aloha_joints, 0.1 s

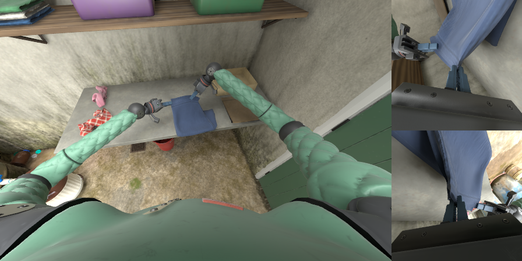R joints 49 27 -53 95 79 -80 -21, 785 25 1003, -7 58 -81, -95 21 23, 4. L joints 20 49 -39 115 65 -24 37, 744 165 989, 61 -72 -32, 31 59 -75, 4. Torso joints 824. Base. Head 0 55. Camera 136 3 1571, 57 0 -82, 0 -100 0
[0.355, 0.860, -0.676, 1.999, 1.128, -0.426, 0.647, 0.03, 0.859, 0.463, -0.925, 1.655, 1.378, -1.391, -0.372, 0.04, 0.824, 0.000, 0.000, 0.000, 0.000, 0.960]

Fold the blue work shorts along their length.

[0.408, 0.851, -0.717, 1.924, 1.252, -0.470, 0.626, 0.00, 0.868, 0.421, -0.932, 1.548, 1.407, -1.412, -0.377, 0.02, 0.823, 0.000, 0.000, 0.000, 0.003, 0.959]
